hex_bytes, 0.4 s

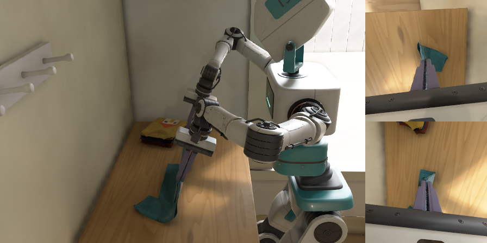R -2 704 1524, -36 93 3, 93 36 -8, 4. L -34 704 1141, -36 93 3, -93 -36 7, 4. Base. Camera 887, -2 40 92, 100 4 0

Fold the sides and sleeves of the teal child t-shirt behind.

7FB9E38C47737FB803F8280460F8B888C800805F80800800800
